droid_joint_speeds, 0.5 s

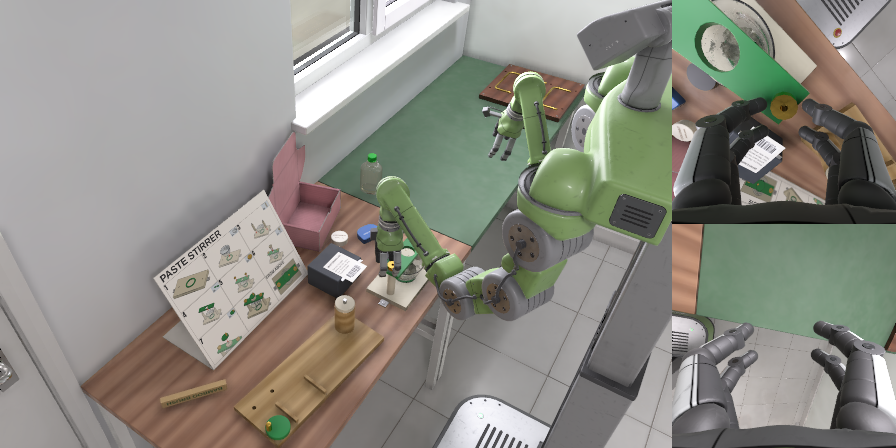R joints 45 -12 51 95 62 -150 89, 386 -501 269, 24 -24 -94, 27 -91 30, 66, tips 19 -41 147, 18 41 147, -18 41 147, -18 -41 146. L joints -25 8 23 81 122 145 96, 477 11 129, 0 0 -100, -63 78 0, 38, tips 18 27 147, 18 -27 146, -18 -26 147, -18 27 146. Torso joints 789. Base. Camera -28 1017 1275, 41 -62 -67, -83 -56 0

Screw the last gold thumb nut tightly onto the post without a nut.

[0.00, 0.00, 0.00, 0.00, 0.00, 0.00, 0.00, 0.48, 0.000, 0.000, 0.000, 0.000, 0.000, 0.000, 0.000, 0.000, 0.000, 0.000, 0.000, 0.000, 0.01, 0.01, -0.13, 0.17, -0.07, 0.09, 1.06, 0.69, 0.000, 0.000, 0.000, 0.000, 0.000, 0.000, 0.000, 0.000, 0.000, 0.000, 0.000, 0.000, 0.000, 0.000, 0.000, 0.000]
